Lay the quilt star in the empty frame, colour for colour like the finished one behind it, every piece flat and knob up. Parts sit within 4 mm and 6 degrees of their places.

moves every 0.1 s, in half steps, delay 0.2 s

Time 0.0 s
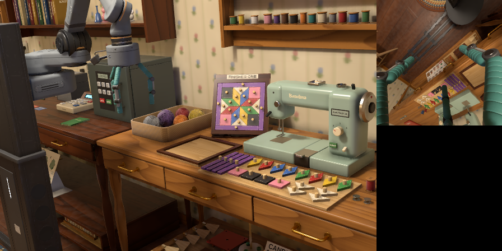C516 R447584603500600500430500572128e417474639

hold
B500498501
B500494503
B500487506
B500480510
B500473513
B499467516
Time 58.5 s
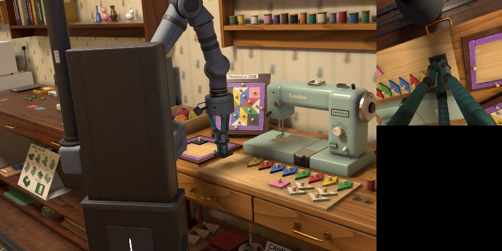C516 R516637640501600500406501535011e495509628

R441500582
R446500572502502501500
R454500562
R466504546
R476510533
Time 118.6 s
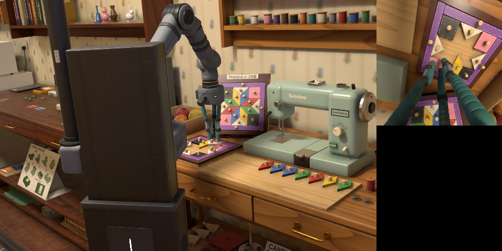C516 R517638677500600501404500472022e493519648

R561500416498484501500
R560500414498484499500
R561500416499486498500
R559500418500486500500
R559500416498486501500
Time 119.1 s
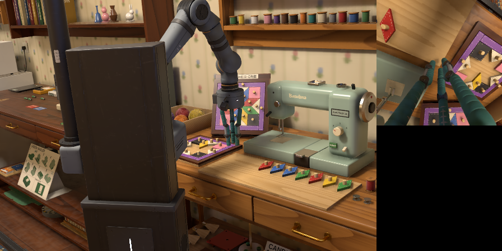C516 R534638655500600501409500459022e506516636

R561500416498486499500
R561500418498484499500e539504453
R553500426498484501500
R544502439500486500500
R535506452500488500500
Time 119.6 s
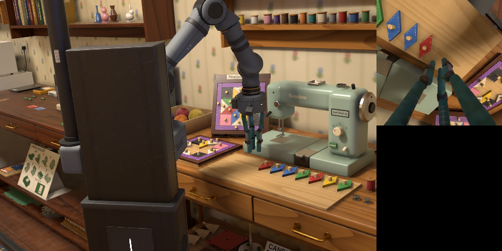C516 R550638634500600500416500446022e518516623

R526508464498488499500
R513510480498492499500
R506512492
R503510497500498500500
R502506499
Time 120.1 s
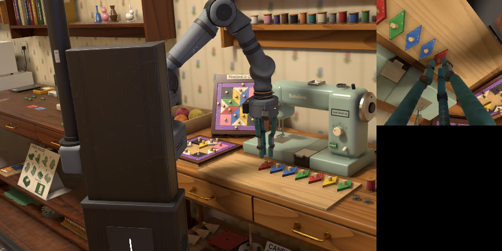C516 R556641625500600500421500439022e525517618

R500502500
hold
hold
hold
R500512500
R500524500
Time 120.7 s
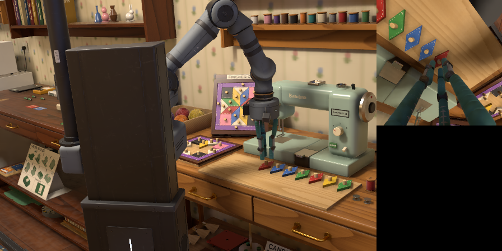C516 R556641625500600500421500439022e525518618

R500526500
R500520500500500500486
R498514501
hold
R500502500
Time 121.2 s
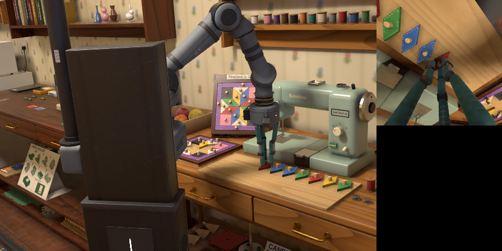C516 R556647625499600500421499439019e528522619

hold
hold
hold
R500500500500500500490
hold
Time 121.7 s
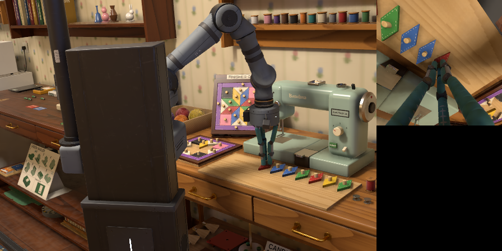C516 R556647625500600500421500439011e528522619

hold
R500486500
R499470502500502500500
R493460506500506500500
R485460514500514500500
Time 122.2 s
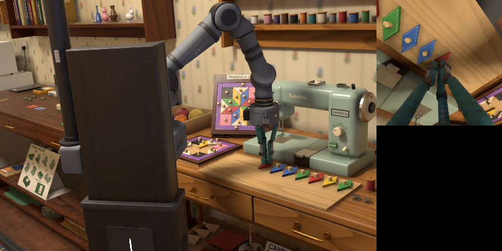C516 R556644625500600500421500439011e526519618

R472468528500522500500
R455480543500530500500
R439492559500534500500
R428498572500534500500
R421502578501534502500
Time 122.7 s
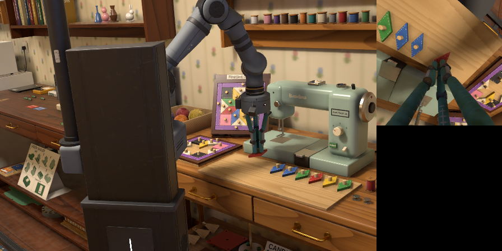C516 R547637634500600500409500458011e515514623

R421500578501534502500
R421500576501534502500
R421500576502534501500
R421500578502534501500
R423500578500534500500
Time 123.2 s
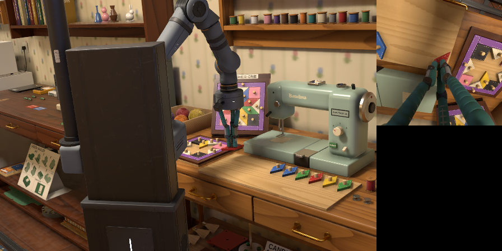C516 R525637655500600500401500489011e499514636

R421500578500534500500
R421500576502534501500
R423500576502534501500
R425500575502534501500
R431500570502534499500
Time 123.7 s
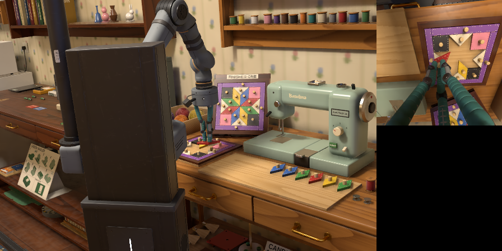C516 R504637675500600500402500521011e483516647

R441500559502534499500
R455504543501530502500
R469510531502526501500
R482516519502518499500
R490516511502510499500
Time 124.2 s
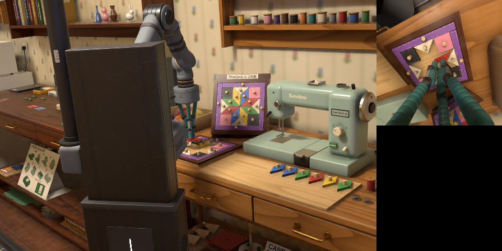C516 R489638689500600500412500548011e472520654

R497512505
hold
R502502499
hold
hold
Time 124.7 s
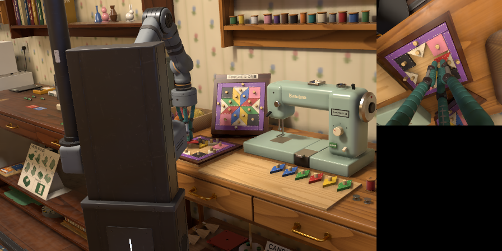C516 R488641691500600501415500552011e472522656

hold
R499512498
R499522498500502500500
R500526500e500522506
R501520502
R500516500
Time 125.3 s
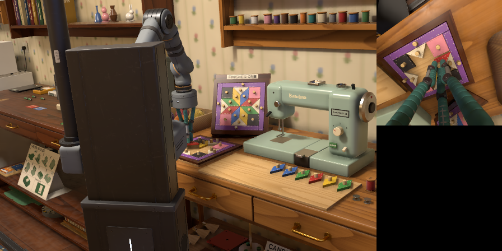C516 R488644690500600500415500553011e472524657

R500512500500500500511
R499508498
hold
hold
hold
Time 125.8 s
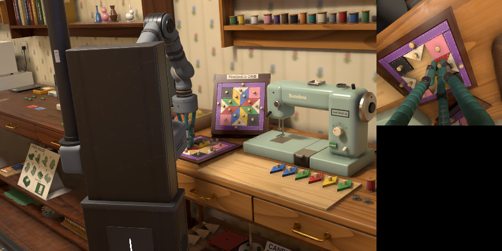C516 R488647691500600500415500553021e473527658

hold
R500486500
R502470499500498500500
R507460494500494500500
R515460486500490500500
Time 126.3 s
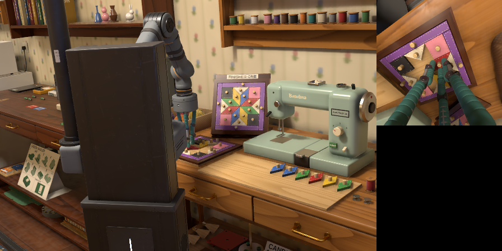C516 R488644690500600500415499552022e472524657

R530472472500482500500
R545488457498476501500
R559498441498472501500
R573502429499472498500
R577500422500472500500
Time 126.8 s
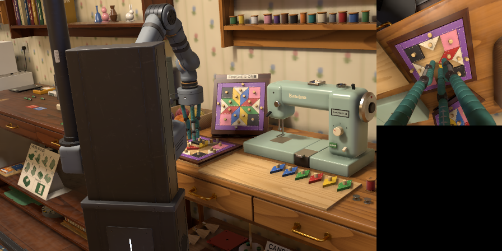C516 R498638681500600500407500536022e478518650

R579500422498472501500
R579500424498472501500
R579500422498472499500
R579500422499472498500
R579500422500472500500
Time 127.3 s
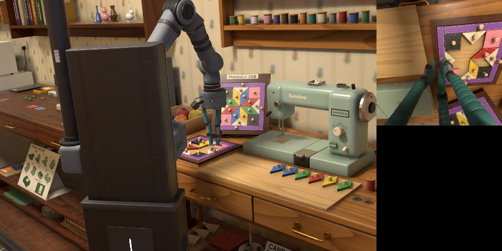C516 R519638661500600500401500510022e495515639

R579500424498472501500
R579500422498472499500
R577500422498470499500
R577500422499470498500
R579500424500472500500e555510450
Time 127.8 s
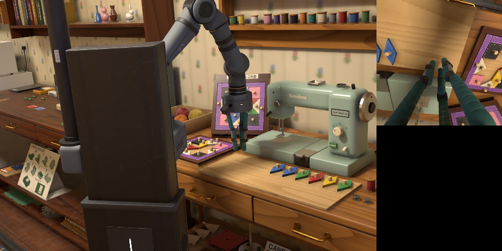C516 R540638640500600500401500483022e512514627

R577500424498472501500
R569500432498472499500
R558502444499472498500
R542504456499474498500
R533508469499478498500
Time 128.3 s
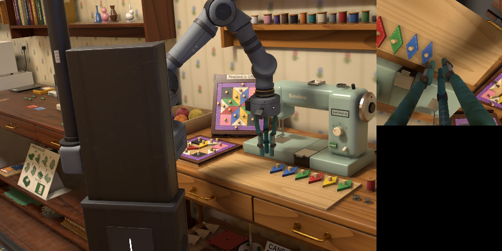C516 R560638621499600500409500458022e526517615

R520512482500486500500
R510514491500494500500
R503510497
hold
hold
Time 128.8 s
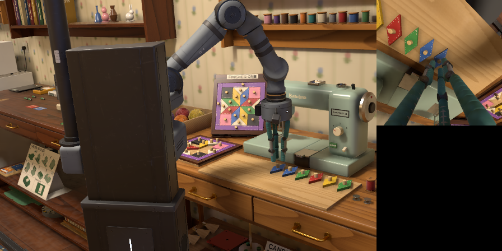C516 R565641617499600500415500448022e531519612

hold
R500514500
R498526501
R500526500
R500520500500500500486
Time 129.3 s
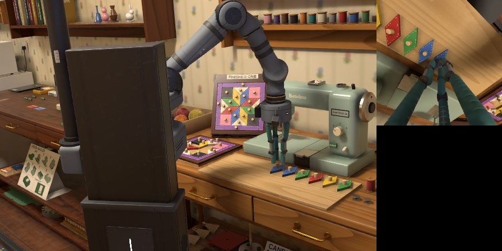C516 R565644617500600500415500448022e532521612

R500512500
R500508500
hold
hold
hold
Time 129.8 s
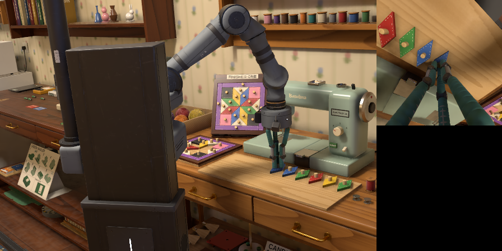C516 R565647617500600500415500448011e534523612

hold
R500488500500500500490
R499472502
R491460506
R485458512500504500500
R472468526500508500500
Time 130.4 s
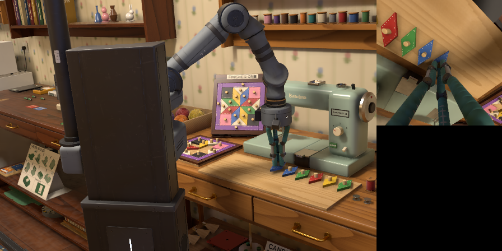C516 R564643617500600500415500448011e531519612

R458480538500510500500
R441492552498510501500
R427498562498510501500
R421500568500510500500
R419500569501510502500
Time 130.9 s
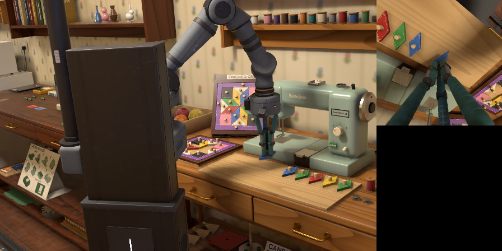C516 R553637627500600500411500455011e519514620

R421500568501510502500
R423500568502512501500
R421500568502512501500
R421500568501510502500
R421500570500510500500
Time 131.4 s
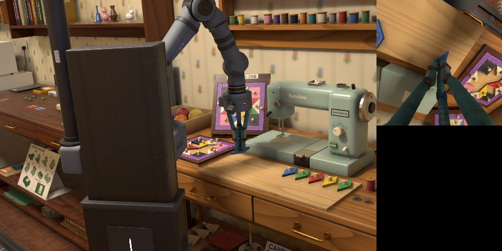C516 R531637645500600500407500464011e503512631

R423500570500510500500
R421500568501510502500e435508536
R421500568502510501500e438506533
R421500568502512499500e438506533
R423500568502512499500
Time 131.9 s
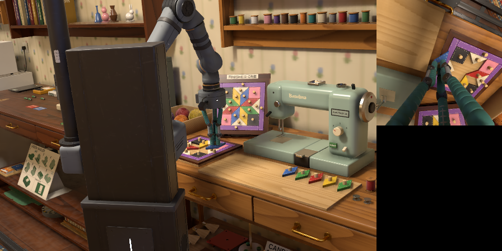C516 R510637663500600499404499473011e486513642

R431500561501510502500
R441500552501510502500
R456504538502510501500
R468510527502508501500
R481514515
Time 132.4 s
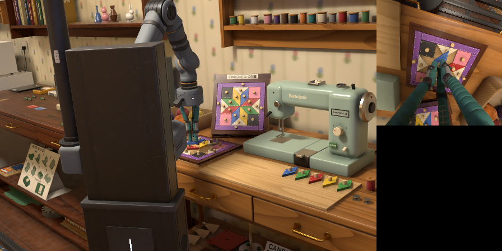C516 R491637679500600499401500484011e473516649

R492516508500502500500
R497512505
R501506502
R500502500
hold
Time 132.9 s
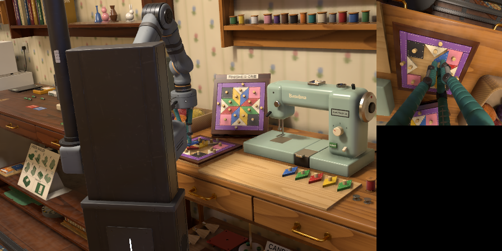C516 R487641682500600500401500487011e472518652

hold
hold
R502512499500502500500
R502522499500504500500
R502524499
R500520500
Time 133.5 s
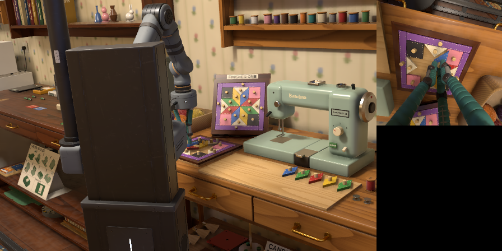C516 R488642682500600500401500488011e473520653

R499518498
R500514500500500500511
hold
R500502500
hold
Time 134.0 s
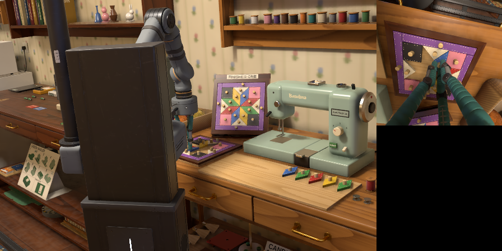C516 R488647682500600500401500489012e474523655

hold
hold
R500486500
R502470499
R507458494
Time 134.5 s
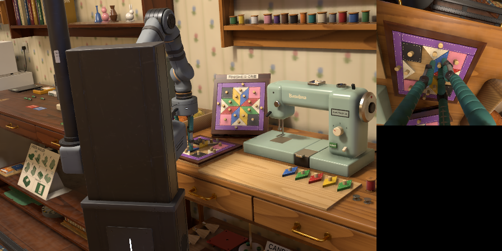C516 R488646682500600500401500489022e474522655

R515458486
R528474474500498500500
R544490462
R561498447500498500500
R574500435
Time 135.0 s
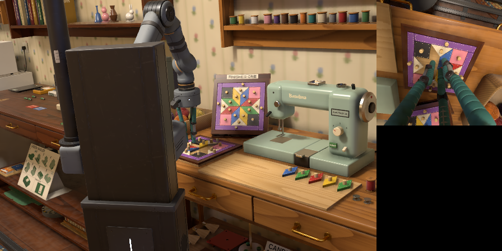C516 R494638677500600500401500488022e476515648

R579500430
R579500430498498501500
R577500430
R579500430499498498500
R579500430e551502458
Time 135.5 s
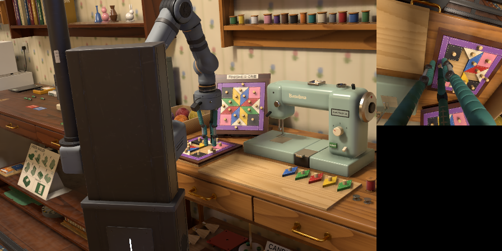C516 R514638659499600500401499486022e493513639

R579500430
R579500430498498501500
R579500432
R579502430
R577500430
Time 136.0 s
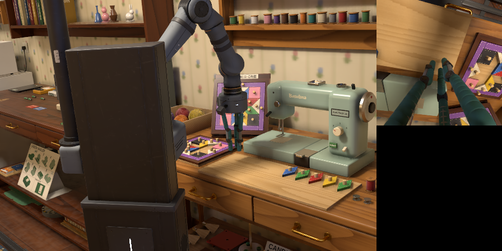C516 R536638640499600500401499484022e508514627

R577500430499498498500
R579500432
R579500430499498498500
R576500433
R569500439
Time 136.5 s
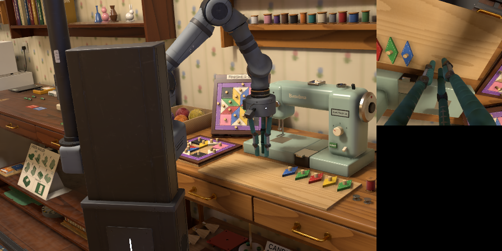C516 R558638621500600501401500483022e524516615

R561500447498498499500
R546504461
R532508473
R518512483
R508514492
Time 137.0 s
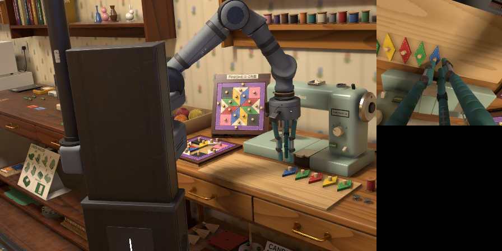C516 R572639609500600500402500482022e534520607

R503512497
hold
hold
hold
R500514500
R500526500
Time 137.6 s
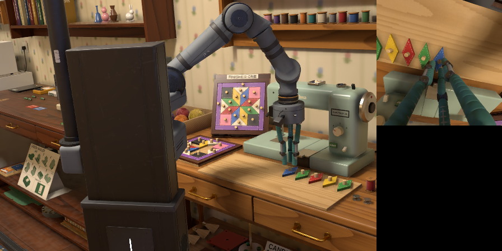C516 R573641608500600500402500482022e536522606

R500526500
R500520500500500500486
R500514500
hold
hold
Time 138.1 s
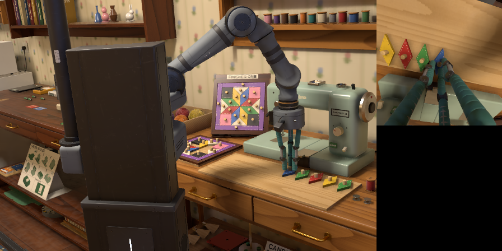C516 R573647608500600500402500482020e539525606

R500500500
hold
hold
R500500500500500500490
hold
hold
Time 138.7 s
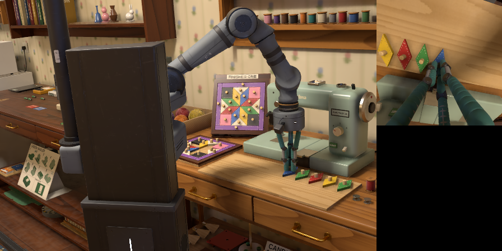C516 R573647608500600500402500482011e539526606

R500486500
R499470502
R494460508
R488458516501504502500
R475468531501508502500
